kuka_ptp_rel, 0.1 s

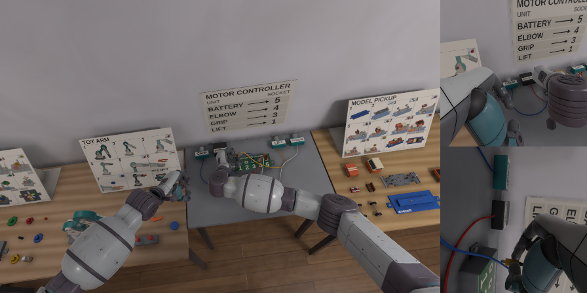R joints 61 3 -77 74 -22 -89 26, 778 83 76, 40 -77 -50, 90 42 8, 0, tips 24 42 133, 28 69 136, 9 55 79. L joints 42 77 -47 118 65 -36 50, 591 315 180, -1 -46 -89, -100 1 1, 10, tips 24 -36 133, 26 -80 135, 9 -54 93. Torso joints 542. Base. Camera 186 162 1077, 55 0 -83, -12 -99 -8

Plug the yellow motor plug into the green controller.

R: PTP_REL {A1 -0.13, A2 -0.05, A3 -0.05, A4 -0.18, A5 -0.12, A6 0.11, A7 0.14}
L: GRIP(10.7)
